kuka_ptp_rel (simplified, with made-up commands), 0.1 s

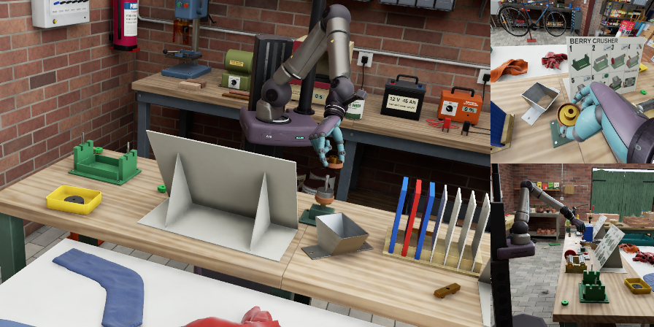R joints -58 32 -55 105 -14 21 101, 609 62 194, 43 22 -87, 45 -89 -1, 34, tips 15 12 125, 15 76 125, 6 45 63, -10 42 56, -22 41 51. Torso joints 696. Base. Camera 1991 -454 733, -91 17 -37, 15 98 9

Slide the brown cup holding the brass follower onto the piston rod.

PTP_REL {A1 0.16, A2 1.04, A3 0.22, A4 0.47, A5 0.36, A6 -1.15, A7 0.45}
GRIP(18.0)
